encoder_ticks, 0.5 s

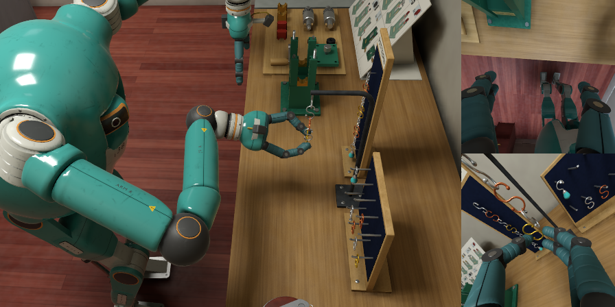R joints 85 42 -70 121 -5 -95 -142, 588 -45 192, 97 2 -25, -14 -77 -62, 13, tips 0 -16 145, 12 15 147, -12 14 147. L joints 103 74 -57 117 -76 100 -21, 434 200 229, 0 0 -100, 0 -100 0, 126, tips 0 75 145, 12 -74 147, -12 -74 147. Torso joints 412. Base. Camera 514 -759 940, -9 66 -74, 100 7 -6
3015,2527,1248,3426,1990,969,435,13,0,-16,145,12,15,147,-12,14,147,3222,2891,1395,3380,1181,3184,1808,126,0,75,145,12,-74,147,-12,-74,147,412,0,0,2048

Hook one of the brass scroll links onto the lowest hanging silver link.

3004,2550,1248,3436,1987,984,439,12,0,-15,145,12,13,146,-12,14,147,3222,2891,1395,3380,1181,3184,1808,126,0,75,145,12,-74,147,-12,-74,147,412,0,0,2048
